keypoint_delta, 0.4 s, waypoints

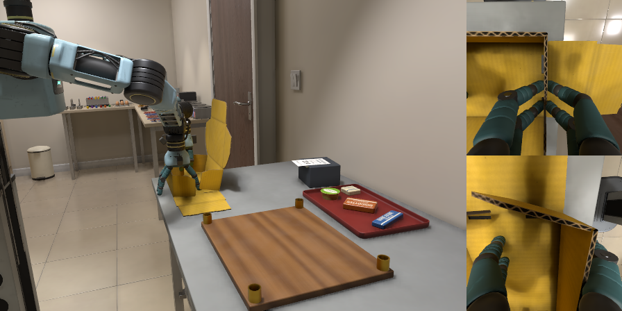R -200 387 1145, -1 100 0, -96 -1 -28, 112, tips 19 -66 131, 19 67 131, -19 66 131, -19 -66 131. L -200 364 1326, 0 100 0, -29 0 96, 0, tips 19 8 130, 19 -5 130, -19 -6 131, -19 7 131. Base. Camera 401, -1 24 97, 100 4 0

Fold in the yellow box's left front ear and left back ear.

R503508500480505495500495500t499506502i500499500m500500500r500506503 L498526500500500500500500500t500488494i500518489m500522487r500478488 B500500500
